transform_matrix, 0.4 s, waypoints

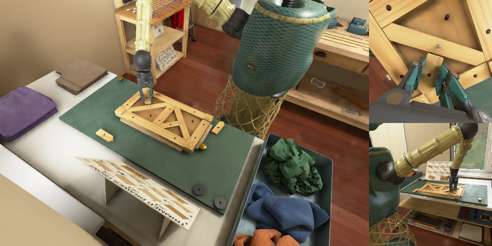R 638 -353 68, 5 7 -100, 87 -50 1, 33. Base. Camera 1118 338 825, -50 -41 -76, -69 72 7
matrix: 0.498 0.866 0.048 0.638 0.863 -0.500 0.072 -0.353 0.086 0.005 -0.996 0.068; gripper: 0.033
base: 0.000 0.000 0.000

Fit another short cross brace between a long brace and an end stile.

matrix: 0.492 0.871 0.009 0.639 0.871 -0.492 -0.001 -0.351 0.004 0.008 -1.000 0.059; gripper: 0.000
